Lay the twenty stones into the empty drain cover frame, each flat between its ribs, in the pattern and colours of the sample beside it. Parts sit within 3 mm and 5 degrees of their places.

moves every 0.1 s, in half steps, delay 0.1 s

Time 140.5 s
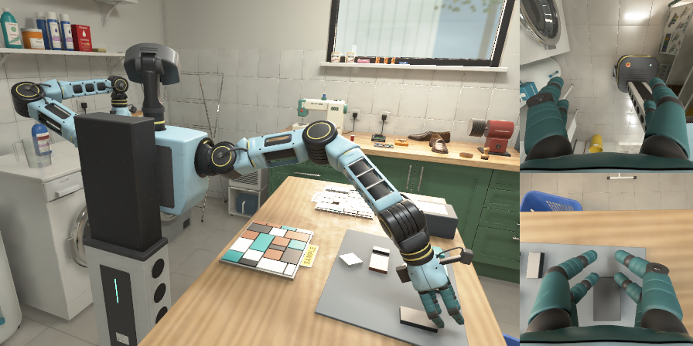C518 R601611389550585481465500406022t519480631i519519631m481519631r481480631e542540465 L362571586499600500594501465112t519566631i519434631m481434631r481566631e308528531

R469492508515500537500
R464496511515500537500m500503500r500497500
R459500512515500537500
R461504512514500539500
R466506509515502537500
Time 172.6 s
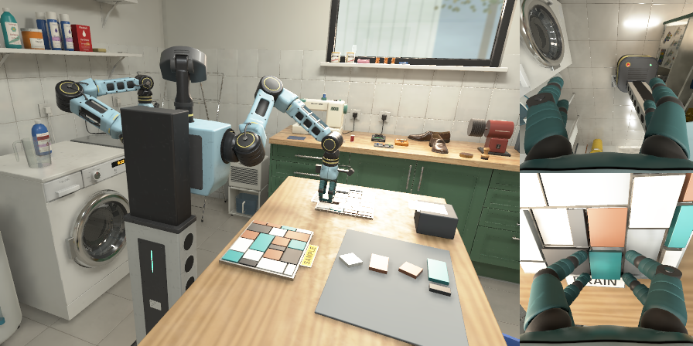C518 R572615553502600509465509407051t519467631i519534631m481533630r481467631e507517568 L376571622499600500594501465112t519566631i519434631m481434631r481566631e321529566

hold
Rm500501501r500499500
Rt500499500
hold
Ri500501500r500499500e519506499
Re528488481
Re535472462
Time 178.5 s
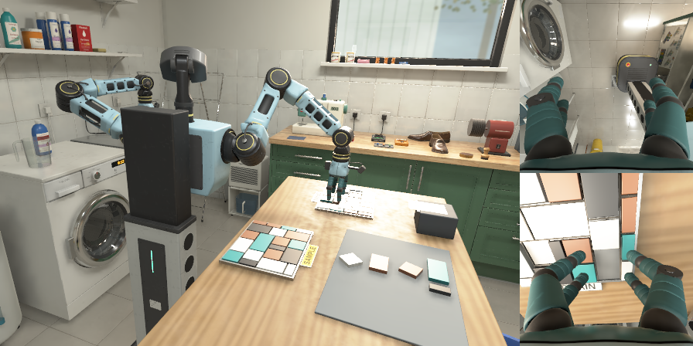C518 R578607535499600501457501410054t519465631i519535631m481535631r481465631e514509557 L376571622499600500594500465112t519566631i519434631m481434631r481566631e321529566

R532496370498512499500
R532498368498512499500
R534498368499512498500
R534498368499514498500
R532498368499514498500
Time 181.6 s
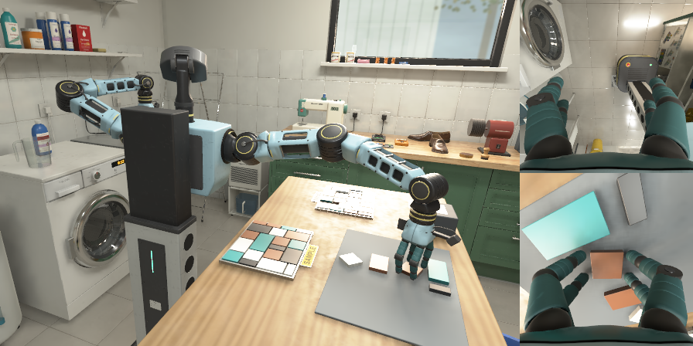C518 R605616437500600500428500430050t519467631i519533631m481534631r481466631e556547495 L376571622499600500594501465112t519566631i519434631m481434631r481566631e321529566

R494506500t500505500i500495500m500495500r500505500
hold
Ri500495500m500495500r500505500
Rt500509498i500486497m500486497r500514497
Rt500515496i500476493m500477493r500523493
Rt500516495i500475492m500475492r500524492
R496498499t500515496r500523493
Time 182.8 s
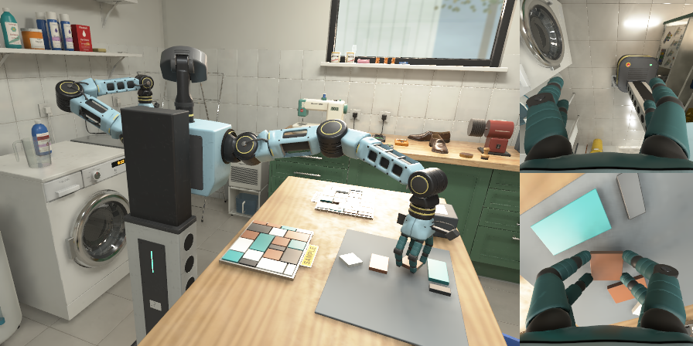C518 R605612440500600500425500434040t519472630i519529631m481528630r481472630e556544498 L376571622499600500594501465112t519566631i519434631m481434631r481566631e321529566

R484478612503530505500
R482484626501530504500
R480488632502530507500
R480490633502528507500
R480492633502528507500
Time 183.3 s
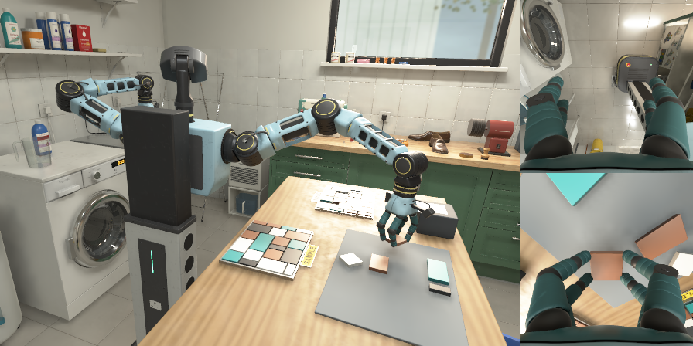C518 R602608464498600500412498452040t519472630i519529631m481528630r481472630e554531517 L376571623499600500594501465112t519566631i519434631m481434631r481566631e321529566

R482492632501530504500
R482494632501530504500
R480496632501530504500
R480498632503530505500
R480500632503530505500
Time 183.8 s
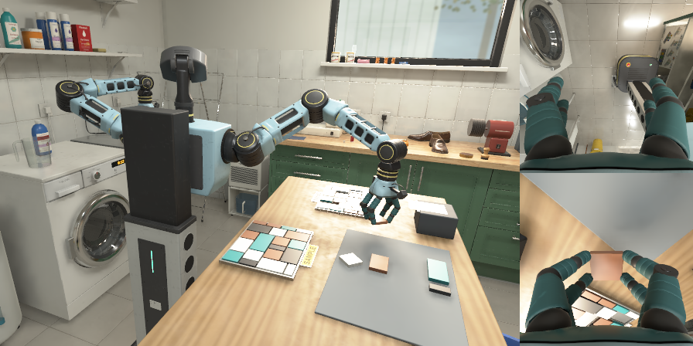C518 R599606492496600501404496472040t519472630i519529631m481528630r481472630e547525538 L376571622499600500594501465112t519566631i519434631m481434631r481566631e321529566

R482500632503530505500
R482500632500530506500
R482502632500530506500
R480504632500530506500
R480506632501530504500
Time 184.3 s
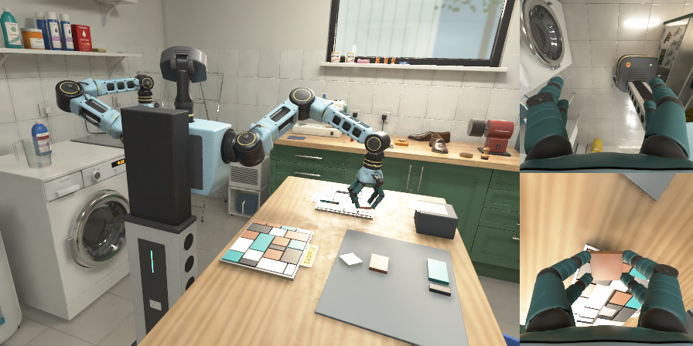C518 R596606520492600502400493494040t519472630i519529631m481528630r481472630e537526555 L376571622499600500594501465112t519566631i519434631m481434631r481566631e321529566

R480506632501530504500
R482508632501530504500
R482510632501530504500
R481512628501530504500
R482514619499530504500
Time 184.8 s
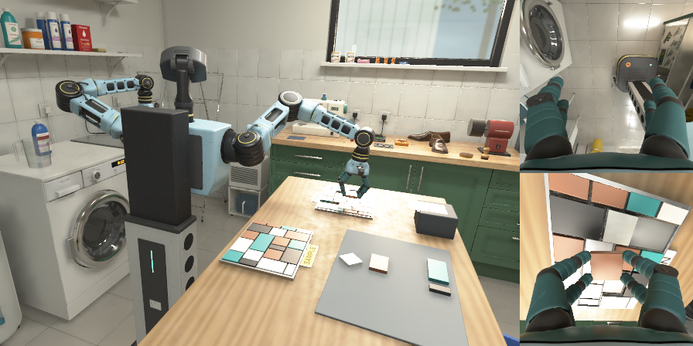C518 R593608545490599503401490513040t519472630i519529631m481528630r481472630e527530567 L376571622499600500594501465112t519566631i519434631m481434631r481566631e321529566

R484516602499528504500
R489518578501524504500
R492516552501518502500
R493512525
hold
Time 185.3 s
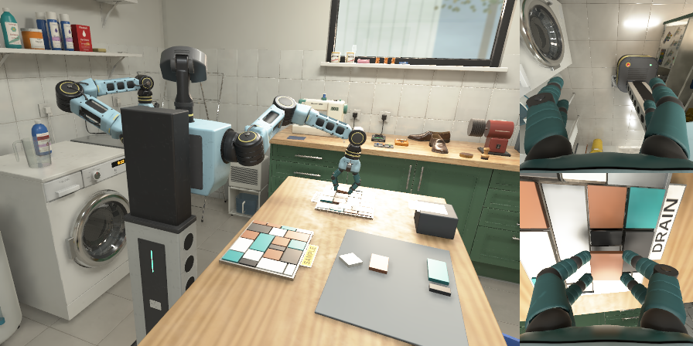C518 R591612566488599504406487533040t519472630i519529631m481528630r481472630e522535573 L376571623499600500594501465112t519566631i519434631m481434631r481566631e321529566

R496502501
hold
hold
R497500497500502500500
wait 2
R495502495
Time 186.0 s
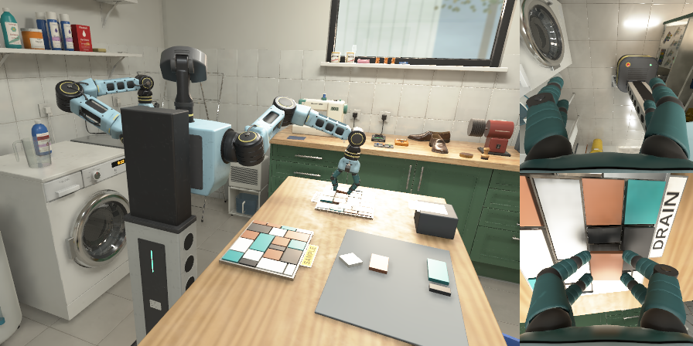C518 R591612567488599504407487534040t519472630i519529631m481528630r481472630e522535573 L376571622499600500594501465112t519566631i519434631m481434631r481566631e321529566

R496504491
R496510491500502500500
R496516493t500510498i500481495m500482495r500517496
R497514497t500504499i500493499m500494499r500506499
R496510499t500499500i500501500m500501500r500499500
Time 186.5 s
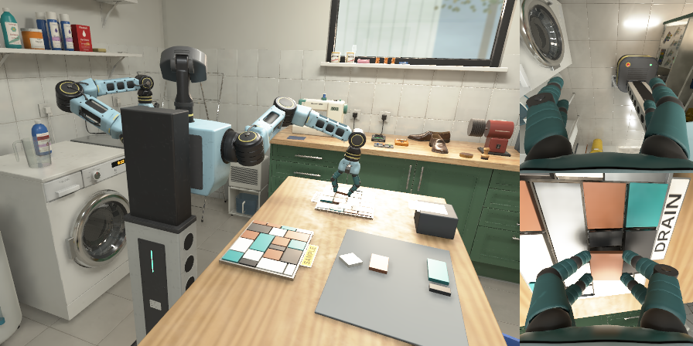C518 R591614566488599504407487535040t519472630i519529631m481528630r481472630e522536573 L376571622499600500594501465112t519566631i519434631m481434631r481566631e321529566

Rt500497500i500503500m500503500r500497500
Rt500495500i500505500m500505500r500495500
R494498498
hold
R497498497t500498500
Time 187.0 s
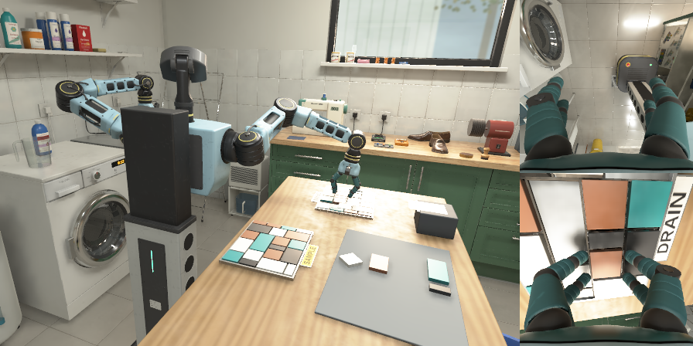C518 R591615566488599504407487535049t519467630i519533631m481533631r481467631e523536574 L376571622499600500594501465112t519566631i519434631m481434631r481566631e321529566

R497498497m500501500r500499500
Ri500501500
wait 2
R496500499t500499501r500499501
R496498499
R496486499
R497470495501498498500t500506500i500494500m500494500r500506500
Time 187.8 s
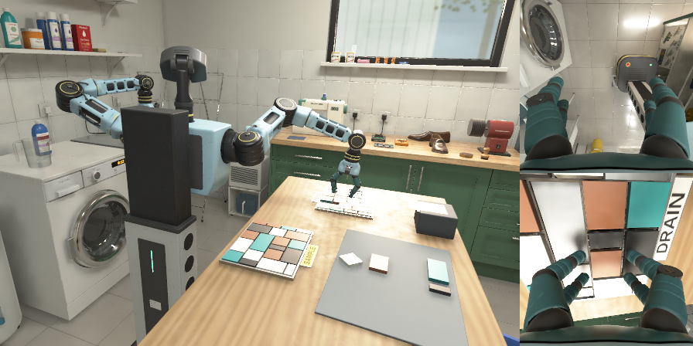C518 R591615566488599504407487535053t519465631i519535631m481534631r481465631e523536573 L376571622499600500594501465112t519566631i519434631m481434631r481566631e321529566

R502448478500488494500t500512500i500488501m500488501r500512500
R508434455499476489500t500512500r500512500
R518432426497466487500t500512500i500488500m500488500r500512500
R527438404496462484500t500503499i500496499m500496499r500504499
R531448386494462484500t500508497i500488496m500488496r500512496
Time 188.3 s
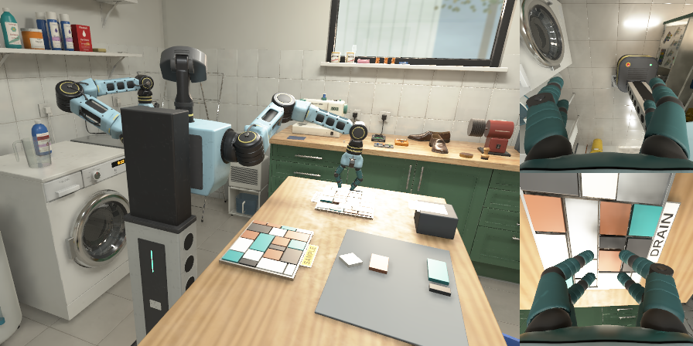C518 R593604560493600503403492525030t519477631i519524632m481523631r481477631e521531572 L376571623499600500594501465112t519566631i519434631m481434631r481566631e321529566

R534456377494462486500t500502499i500497499m500497499r500503499e547478457
R535464373492464485500t500508498i500489497m500489497r500511497e551480452
R537470373492462485500t500501502i500500502m500501502r500500502
R537476373490462485500t500502500i500495499m500496499r500505499
R537480373490462485500t500497502i500503502m500504502r500496502
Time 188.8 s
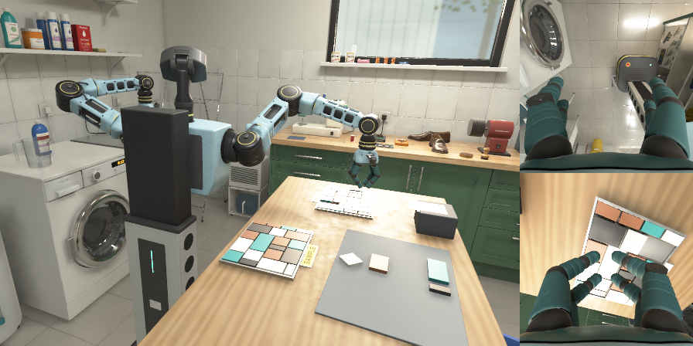C518 R601595535503600499400503497012t519485629i519514629m481513629r481486629e527524563 L376571622499600500594500465112t519566631i519434631m481434631r481566631e321529566

R537486373489464487500t500499501i500503501r500497501
R537490373487464486500
R535494373487462486500
R535496373487462486500
R535500373485464486500
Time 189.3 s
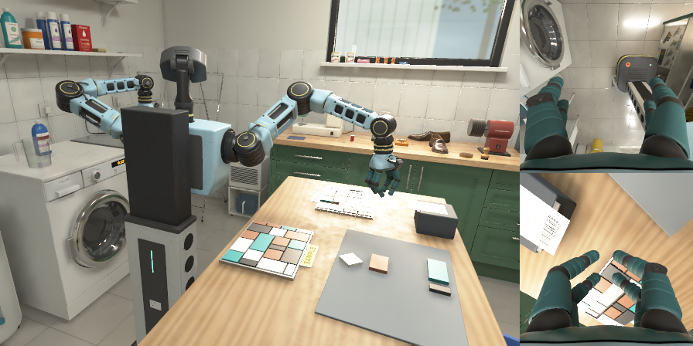C518 R610592508513599494405511470017t519483631i519517631m481517631r481483631e537520550 L376571622499600500594500465112t519566631i519434631m481434631r481566631e321529566

R537502373485464486500
R537506373483464485500
R538508371483464487500
R538512371483464487500
R537516373483464487500
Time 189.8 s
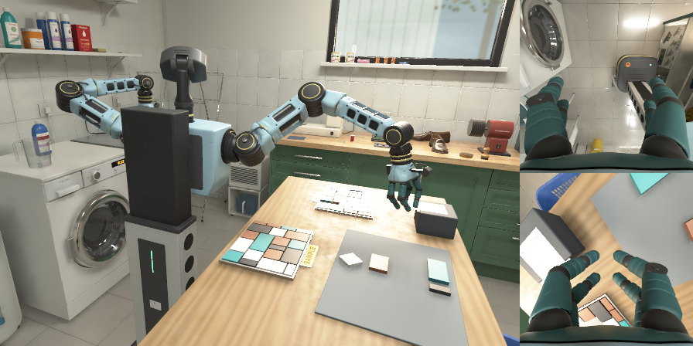C518 R619592482524597489418514445017t519483631i519517631m481517631r481483631e545520533 L376571622499600500594500465112t519566631i519434631m481434631r481566631e321529566

R537520373481464486500
R537522373478464488500
R537526373478466488500
R535530375478466488500
R532536382478466488500e531594417
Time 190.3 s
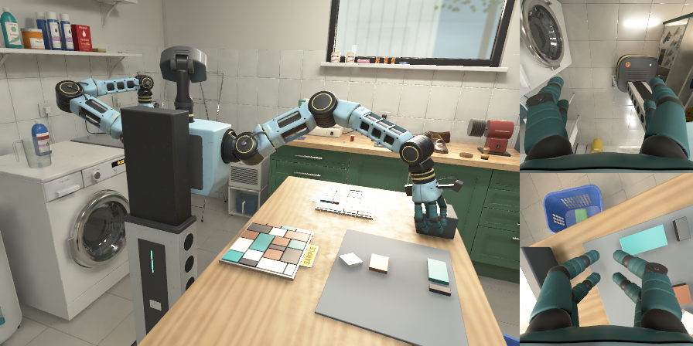C518 R627596455534593485436511424017t519483631i519517631m481517631r481483631e551526513 L376571622499600500594500465112t519566631i519434631m481434631r481566631e321529566

R529542394478466490500e527608431
R523548417478470490500e525604449
R517548438482474491500
R506538464488484492500
R500522484
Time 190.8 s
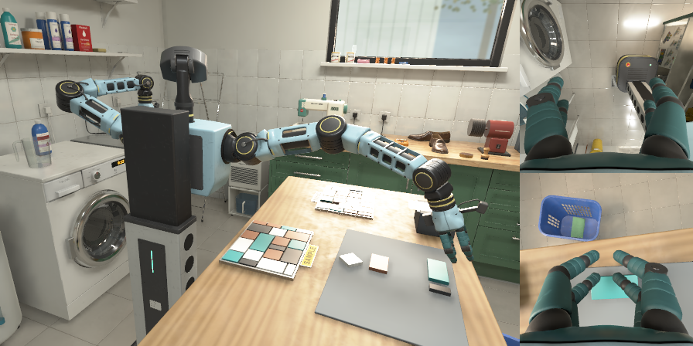C518 R634605434543588481456502410017t519483631i519517631m481517631r481483631e556543498 L376571622499600500594500465112t519566631i519434631m481434631r481566631e321529566

R497508495497498497500
hold
hold
hold
R494518498
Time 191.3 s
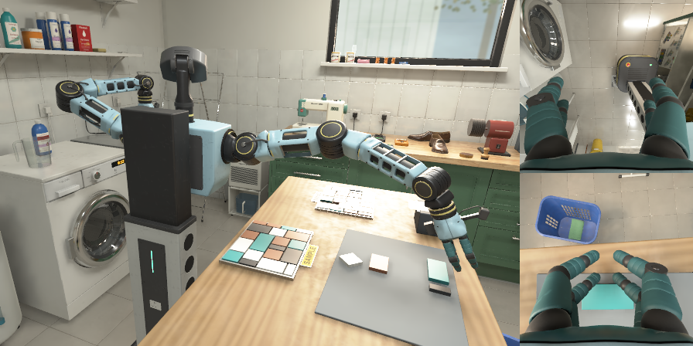C518 R635607432545587480459500409017t519483631i519517631m481517631r481483631e556545497 L376571622499600500594501465112t519566631i519434631m481434631r481566631e321529566

R494532500
R494538500
R492530500
R483518502
R473508509
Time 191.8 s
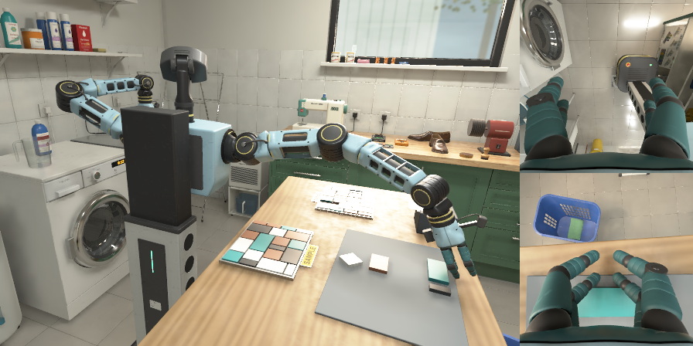C518 R635613432545587479459500409017t519483631i519517631m481517631r481483631e556547496 L376571622499600500594501465112t519566631i519434631m481434631r481566631e321529566

R458500515
R448500523
R439500525
R437502526
R436502528e495466534
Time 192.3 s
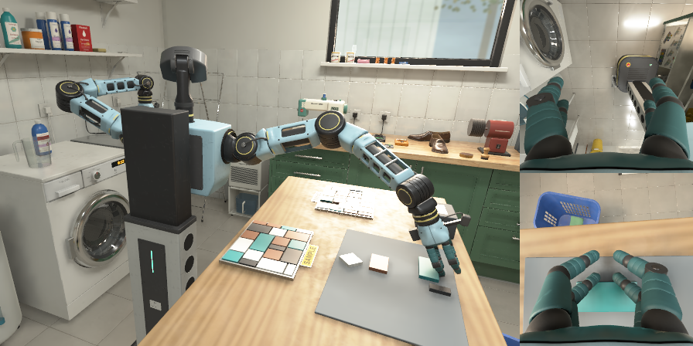C518 R626613435546586479459500409017t519483631i519517631m481517631r481483631e555538501 L376571622499600500594501465112t519566631i519434631m481434631r481566631e321529566

R439498527e496474536
R456486517e499486533
R475474510503500503500t500494500i500506500m500506500r500494500
R484472504508500515500t500482500i500518500m500518500r500482500
R484478504513500528500t500471500i500529500m500529500r500471500
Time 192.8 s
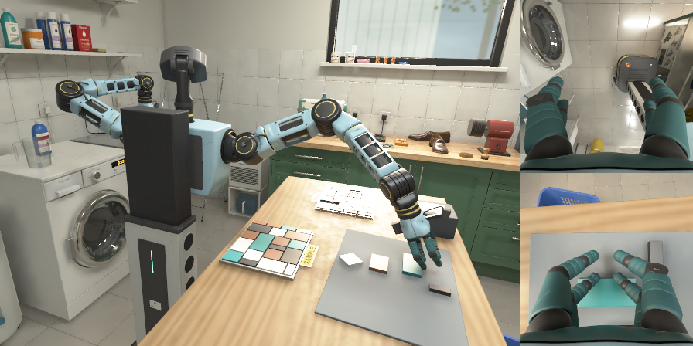C518 R618612439546587480459500409019t519482631i519518631m481518631r481482631e553530508 L376571623499600500594501465112t519566631i519434631m481434631r481566631e321529566

R475488508516500540500t500464500i500536500m500537500r500464500
R468494510519500545500t500472500i500530500m500530500r500470500
R464500511519500545500t500483499
R464504511519500545500i500509499
R471508509518500540500
